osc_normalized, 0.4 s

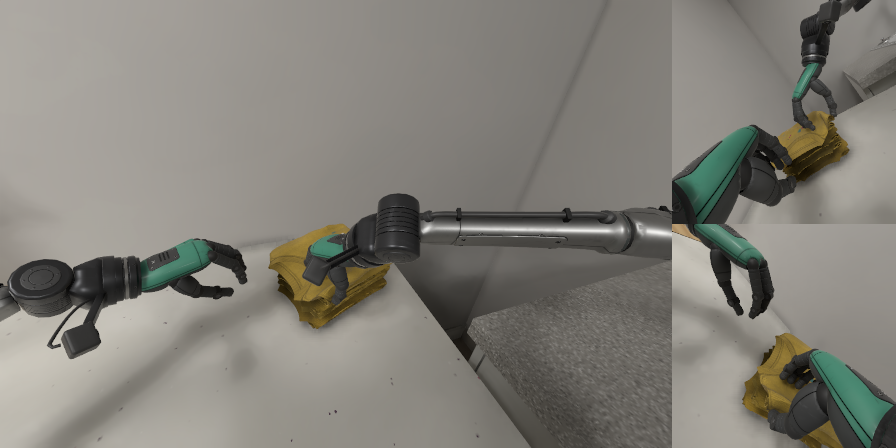R 503 1 926, 7 6 -100, 80 59 9, 47, tips 15 18 124, 21 79 125, 4 81 125, -12 78 122, -28 80 109. L 504 167 939, 33 -46 -82, -49 66 -57, 16, tips 15 -31 124, 21 -62 125, 4 -62 126, -13 -63 122, -27 -65 110. Base. Head -2 22. Camera 173 -3 1270, 85 -3 -53, -3 -100 1

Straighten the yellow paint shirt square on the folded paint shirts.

[0.018, 0.010, 0.005, 0.000, 0.000, 0.000, 0.08, 0.000, 0.002, 0.002, 0.000, -0.014, 0.000, 0.000, -0.021, 0.000, -0.001, -0.019, 0.000, 0.000, -0.019, -0.001, 0.000, 0.000, 0.000, 0.000, 0.000, 0.000, 0.66, 0.000, 0.000, 0.000, 0.000, 0.000, 0.000, 0.000, 0.000, 0.000, 0.000, 0.000, 0.000, 0.000, 0.000, 0.000, 0.000, 0.000, 0.000, 0.000, 0.000]
